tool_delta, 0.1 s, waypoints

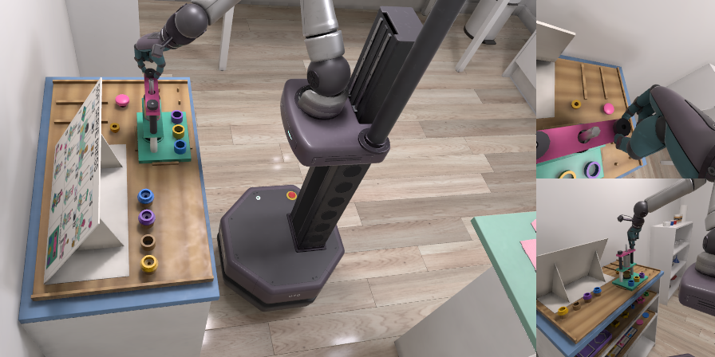R -170 890 982, 1 100 0, -90 0 44, 13, tips 14 27 124, 15 66 125, 7 45 63, -10 43 56, -22 42 51. Base. Camera 1116, 14 79 59, 98 -17 0

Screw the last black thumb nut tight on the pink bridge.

R500500499499499563487t502514497i502485495m500500500r500500500l501499501 B500500500
